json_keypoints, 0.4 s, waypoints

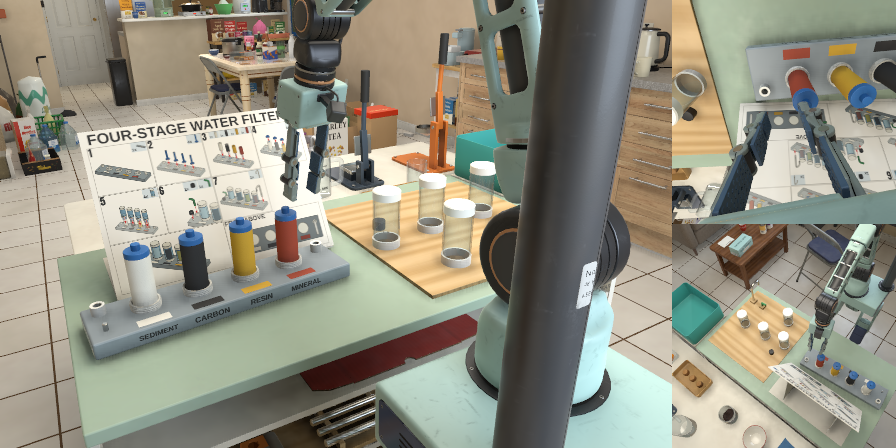R 517 50 176, 23 5 -97, -26 97 -1, 40. Base. Camera -299 415 483, 81 -43 -39, -47 -88 -2
{"arm": {"points": [490.1, 43.4, 293.1, 525.0, 21.0, 176.6, 509.6, 78.7, 176.2]}, "base": [0.0, 0.0, 0.000]}

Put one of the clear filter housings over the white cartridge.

{"arm": {"points": [528.1, -115.9, 287.0, 544.8, -162.6, 166.9, 517.7, -66.9, 167.2]}}
